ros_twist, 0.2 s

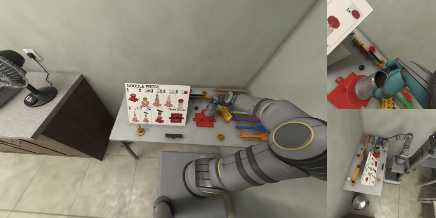R 455 -126 184, 1 0 -100, 100 -2 1, 44, tips 11 9 105, 19 65 105, 4 66 105. Base. Head 3 54. Camera 13 163 737, 59 3 -81, 5 -100 0

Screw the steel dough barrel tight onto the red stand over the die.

twist: {linear: {x: 0.001, y: -0.002, z: -0.006}, angular: {x: 0.00, y: 0.04, z: -0.92}}
gripper: {position: 0.029}
thumb: {thumb_x: 0.007, thumb_y: -0.003, thumb_z: 0.000}
index: {index_x: 0.000, index_y: 0.000, index_z: 0.000}
middle: {middle_x: 0.000, middle_y: 0.000, middle_z: 0.000}
cmd_vel: {linear: {x: 0.000, y: 0.000}, angular: {z: 0.00}}
head: {pan: 0.00, tilt: 0.00}
